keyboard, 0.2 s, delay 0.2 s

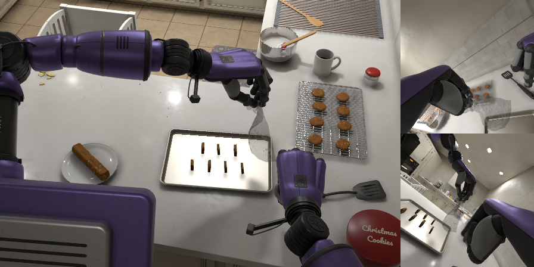R 260 1125 905, 6 78 62, 6 -62 78, 0, tips 37 77 140, 30 84 218, 11 76 131, -17 70 116, -39 68 104. L 185 1027 1126, 38 92 11, -88 40 -26, 0, tips 26 -76 214, 36 -98 219, 7 -95 217, -21 -93 212, -48 -96 191. Camera 1282, 0 72 69, 100 0 0

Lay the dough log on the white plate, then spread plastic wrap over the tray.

L> w1
